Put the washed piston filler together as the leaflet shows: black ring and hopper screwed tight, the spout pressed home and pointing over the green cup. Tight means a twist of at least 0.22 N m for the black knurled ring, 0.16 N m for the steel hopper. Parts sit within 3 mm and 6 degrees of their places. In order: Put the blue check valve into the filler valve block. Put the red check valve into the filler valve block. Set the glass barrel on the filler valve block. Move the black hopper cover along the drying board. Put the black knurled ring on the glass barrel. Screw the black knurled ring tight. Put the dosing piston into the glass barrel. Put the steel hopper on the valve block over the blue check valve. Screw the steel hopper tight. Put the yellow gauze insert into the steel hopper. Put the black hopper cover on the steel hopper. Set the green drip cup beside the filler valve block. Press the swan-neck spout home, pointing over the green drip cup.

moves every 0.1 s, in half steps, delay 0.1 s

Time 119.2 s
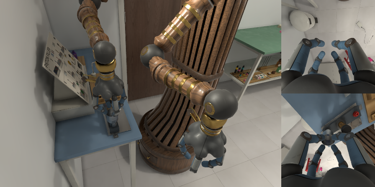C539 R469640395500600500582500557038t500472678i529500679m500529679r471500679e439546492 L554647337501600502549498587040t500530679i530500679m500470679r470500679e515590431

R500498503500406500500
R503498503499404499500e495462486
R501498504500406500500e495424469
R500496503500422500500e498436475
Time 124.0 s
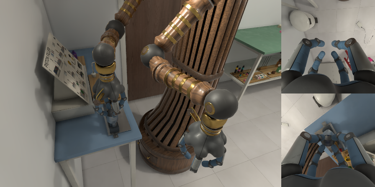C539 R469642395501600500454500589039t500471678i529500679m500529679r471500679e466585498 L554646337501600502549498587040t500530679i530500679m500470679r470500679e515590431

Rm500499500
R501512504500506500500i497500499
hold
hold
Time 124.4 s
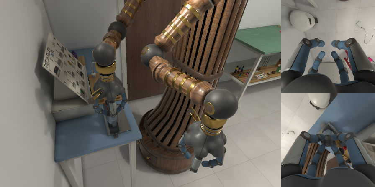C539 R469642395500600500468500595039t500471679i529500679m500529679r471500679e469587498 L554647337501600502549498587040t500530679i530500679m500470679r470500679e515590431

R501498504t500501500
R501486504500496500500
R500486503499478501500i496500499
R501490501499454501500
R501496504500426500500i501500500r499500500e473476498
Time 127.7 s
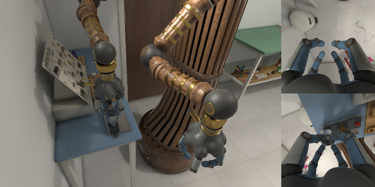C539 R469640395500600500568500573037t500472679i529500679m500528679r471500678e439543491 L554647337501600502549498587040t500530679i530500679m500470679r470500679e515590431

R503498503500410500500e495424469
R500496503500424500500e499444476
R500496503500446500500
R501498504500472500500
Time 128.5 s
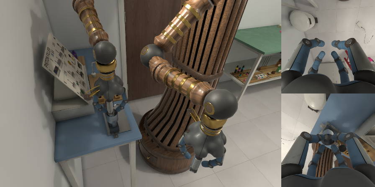C539 R469640395499600500486500599037t500472679i529500679m500528679r471500678e437530486 L554647337501600502549498587040t500530679i530500679m500470679r470500679e515590432

R500514503
R500518503
R500520503499504499500r500500501
R500520503499524499500m500501501e506514497
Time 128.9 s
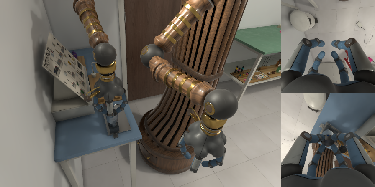C539 R469641395500600500486500599037t500472679i529500679m500528678r471500678e438532486 L554646337501600502549498587040t500530679i530500679m500470679r470500679e515590432

R501520501499546501500e506520500
R501520501499570501500r499500502e507562518
R499520501499588501500i498500499m498501502e511586528
R497520503499594501500m498501502
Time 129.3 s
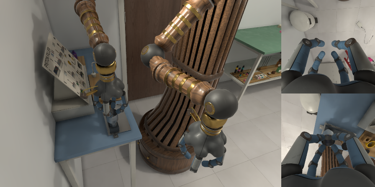C539 R469642395501600501519499598037t500472679i530501679m502528678r473500678e438537488 L554647337501600502549498587040t500530679i530500679m500470679r470500679e515590431

R499520504497596503500i498499499m497501502
R499520504499596504500i497499499r498499502
R500520503500596503500i497499499r497499503e511530506
R499520504500596503500e510528504
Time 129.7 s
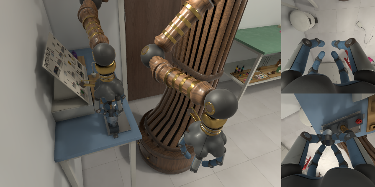C539 R469642395501600500579499561037t500472679i530500679m501528678r473500678e440547492 L554647337501600502549498587040t500530679i530500679m500470679r470500679e515590431

R499520504500596503500m496503503e513532504
R499520504501598504500i496499499r496500503e515534504
R499520504503600503500r495500503e517534503
R499520504503600503500i495499498m496504503e517534503
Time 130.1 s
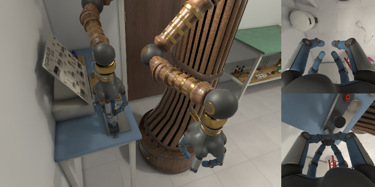C539 R469642394501600499600499493036t500472679i530500679m501527678r473499678e441552494 L554647337501600502549498587040t500530679i530500679m500470679r470500679e515590431

R497520506503600503500m495504503e518534502
R498520507503600503500i495499498m495505503r494501504e520534503
R498520507503600500500e521536502
R500522506503600500500i495499498m495506503e524536502
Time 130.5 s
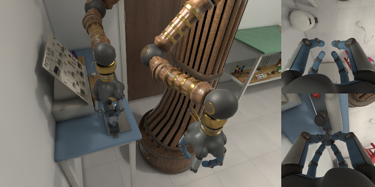C539 R469642394500600498567499426036t500472679i530500679m501527678r473499678e443558496 L554647337501600502549498587040t500530679i530500679m500470679r470500679e515590431

R500522506503600500500r493502503e525536500
R500522506504600499500i494499497e527536499
R500522506504600499500m495507502e528538500
R500522506503600497500m495507503e527538502
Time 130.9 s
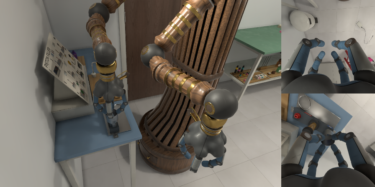C539 R469642394499600498498498400036t500472679i529500679m500527679r472499678e447565497 L554647337501600502549498587040t500530679i530500679m500470679r470500679e515590431

R500520506503600497500r493502504e528536503
R501520507501602499500m495508503e531538503
R501520507500604497500i495501498e531538506
R503520506499604496500m501500500e531540506
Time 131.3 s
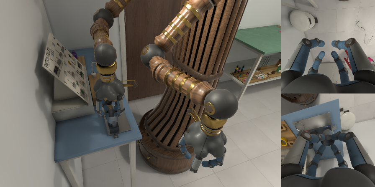C539 R468642394498600500429499429040t500472679i529497679m497531680r472504678e452571497 L554647337501600502549498587040t500530679i530500679m500470679r470500679e515590431

R503520506500604497500i494504498m504496498r493496505e534540506
R506520506499604499500i494504498m504495498r491490505e535540508
R506520506497606500500i494505498r491487506e537538509
R504518507497594500500r489486506e524526507
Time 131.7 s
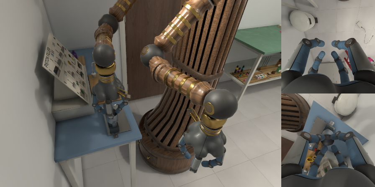C539 R468642394499600501401499490041t500471679i529497679m498531680r473511677e458578497 L554647337501600502549498587040t500530679i530500679m500470679r470500679e515591431

R504518507499572499500t500498501i496506498r488486506e514516506
R501518507499546499500i496507499m499498500r487490506
R503518509500520500500t500497502i497506499m497498500r486491505
Rt500497502r485492505
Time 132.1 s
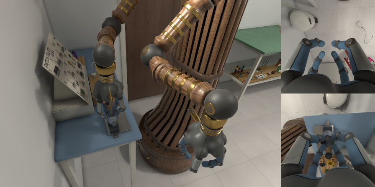C539 R468642394500600500414500551037t500473678i527501678m503529679r475501678e462581498 L554647337501600502549498587040t500530679i530500679m500470679r470500679e515590431

R506518506m495499500r484493505
Ri498501500r484494505
R506518506500514500500t500497502m495499500r483494505
R506518506500530500500i499499500m495499500r483495505
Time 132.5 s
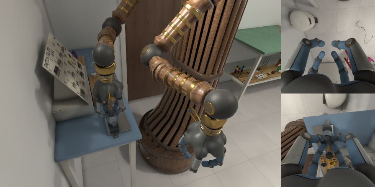C539 R468642394500600500415500553037t500472678i526503678m502528679r474499679e462581498 L554647337501600502549498587040t500530679i530500679m500470679r470500679e515590431

R507518507501548501500i500499500m494500500r482495505
R507518507501568501500t500496502i501499500
R507518504500568500500r482495505e523518500
R507518504500554500500i501500500
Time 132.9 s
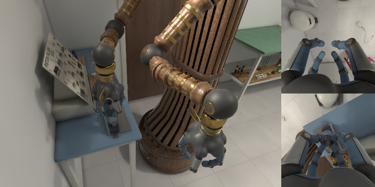C539 R468642394500600500442500582036t500472678i527501678m499528678r473499678e466585498 L554647337501600502549498587040t500530679i530500679m500470679r470500679e515590431

R507518504501534501500m497501500r482496505
R507518504i502499500
Rr482495506
R506518503500504500500
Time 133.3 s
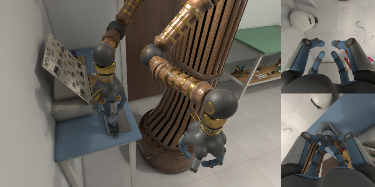C539 R468642395500600500459500591037t500472678i528500678m498529678r473500677e467586498 L554646337501600502549498587040t500530679i530500679m500470679r470500679e515590431

Rt500495503i501500501m499500501r481496507
hold
R506520503501504501500m500500501
R506522503501506501500r480495507
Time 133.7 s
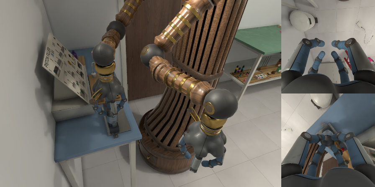C539 R468642395501600499459501591037t500472679i529500679m498529679r472500678e467586498 L554646337501600502549498587040t500530679i530500679m500470679r470500679e515590431

R506524503501508501500t500494502
R506524503501512501500m500500501
R506526503500516500500m500500501
R506526503500518500500t500494503i499500500r479495508
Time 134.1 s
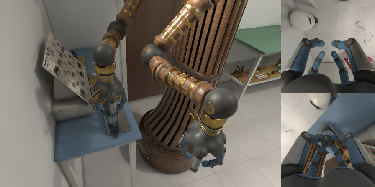C539 R468642395500600500465500594037t500472678i529500679m500528679r473501678e468586498 L554646337501600502549498587040t500530679i530500679m500470679r470500679e515590431

R506526503501514501500m500501501r478494508
R507526502501508501500
hold
Rm498502501r477492508
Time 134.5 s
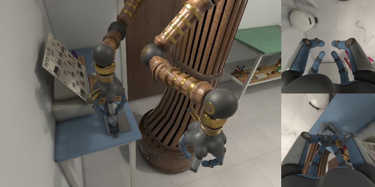C539 R468642395500600500471500596037t500472679i529500679m501528679r473502678e469587498 L554646337501600502549498587040t500530679i530500679m500470679r470500679e515590431

Ri500500499r476491508
R506514503t500488502i506500499m498508501r469491506
R506498503t500480502i514500499m497516501r461491505
R508482503499482501500t500476501i515500500m499516500r456491504e489492500
R511466503497448503500t500492499i510500501m501510500r458494503e475482502
R497456517496426504500t500502498m501503499r504504497e463480514
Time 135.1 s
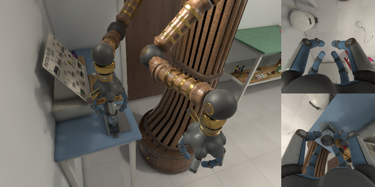C539 R469641395500600500466500594067t500453681i539500678m499540680r444494683e468586498 L554647337501600502549498587040t500530679i530500679m500470679r470500679e515591431

R488460537497420503500t500507499r521507497e459484532
R474472562497418503500t500505499r524506497e455494555
R465484587499418501500r514503498e455504580
R460494603500420503500e458510597
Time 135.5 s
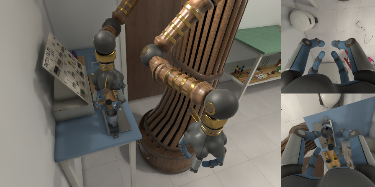C539 R466633402498600497418500558068t500456679i543500679m500543679r450499680e459584506 L554646337501600502549498587040t500530679i530500679m500470679r470500679e515590432

R459502607500422503500e460506603
R459508607501426504500e465500604
R459512604501426504500e467494607
R460518606501426504500e467488610
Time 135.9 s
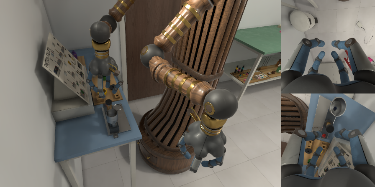C539 R457633424497600494400497501067t500457679i543500679m500543679r456500679e451586530 L554646337501600502549498587040t500530679i530500679m500470679r470500679e515590431

R459522607503426506500e469480614
R459526607503428506500e473472613
R462530601503438506500e479470607
R468530590501450504500e486470595
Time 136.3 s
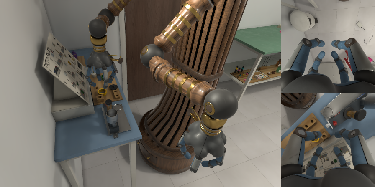C539 R449638447496600491416492447067t500457679i543500679m500543679r456500679e445583556 L554646337501600502549498587040t500530679i530500679m500470679r470500679e515590431

R475530572501466501500
R481528552501482501500
R490524532501492501500
R496518515
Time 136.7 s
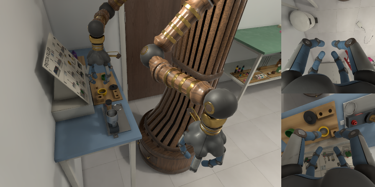C539 R443644462496599490434490426067t500457679i543500679m500543679r456500679e445578574 L554646337501600502549498587040t500530679i530500679m500470679r470500679e515590431

R500510506
hold
hold
hold
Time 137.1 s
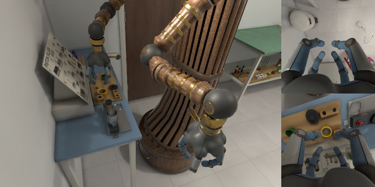C539 R442647465496599491435490425067t500457679i543500679m500543679r456500679e446578576 L554646337501600502549498587040t500530679i530500679m500470679r470500679e515590431

hold
hold
R501500499
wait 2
R503502500
R503518500503500503500
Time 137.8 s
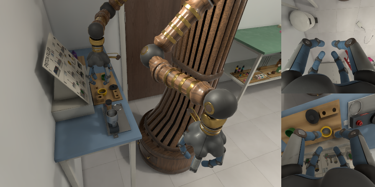C539 R442647465496599491435490425067t500457679i543500679m500543679r456500679e445578575 L554646337501600502549498587040t500530679i530500679m500470679r470500679e515590431

R503538500506500506500
R504558499508502506500
R506570500508502506500e506514475
R501562501
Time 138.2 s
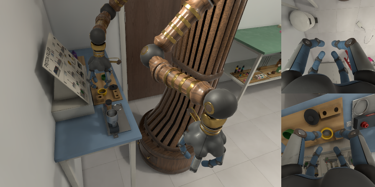C539 R442655464493600495435491425067t500457679i543500679m500543679r456500679e447581572 L554646337501600502549498587040t500530679i530500679m500470679r470500679e515590431

R501548501500500503500
R503536503
R503526503
R501512501
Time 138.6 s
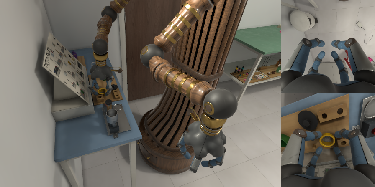C539 R442667465491600497435492425067t500457679i543500679m500543679r456500679e449583570 L554646337501600502549498587040t500530679i530500679m500470679r470500679e515590431

hold
hold
hold
Rt500505500i494500500m500496500r506500500
hold
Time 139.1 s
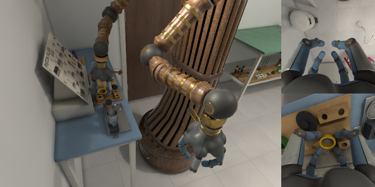C539 R442669465491599497435491425067t500457679i543500679m500543679r456500679e449584570 L554646337501600502549498587040t500530679i530500679m500470679r470500679e515590431

Rt500505500m500496500
Rt500505500i494500500m500496500r506500500
Rt500505500i494500500m500496500r506500500
Rt500502500i498500499m500496500r501500499
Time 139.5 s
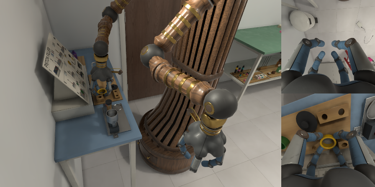C539 R442669465491599497435491425056t500463679i537500679m500539679r462500680e449584570 L554646337501600502549498587040t500530679i530500679m500470679r470500679e515590431

Ri497500499m500499500r503500499
Rt500508496i486500494m500488495r514500494
Rt500516493i476500489m500478490r525500489
Rt500521490i469500484m500471486r531500484
hold
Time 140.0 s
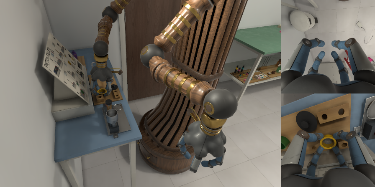C539 R442669465491599497435491425052t500465678i535500679m499536678r464500679e449584570 L554646337501600502549498587040t500530679i530500679m500470679r470500679e515590431

Rm501473487r530500485
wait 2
R500482500i470499485
R501462499
R507442487500498500500
